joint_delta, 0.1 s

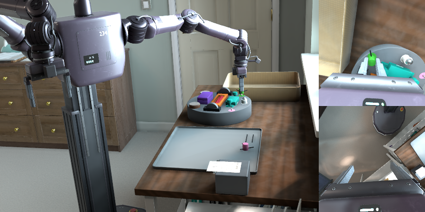R joints -10 134 22 118 -73 41 137, 399 -314 400, 0 0 -100, 0 100 0, 110. L joints 57 92 -102 41 -58 34 -83, 161 793 111, 0 0 -100, 75 -66 0, 22. Torso joints 757. Base. Camera 1628 -737 778, -78 53 -33, 58 81 -9

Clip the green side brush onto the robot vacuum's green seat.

L488492486499528513522478 B500500500
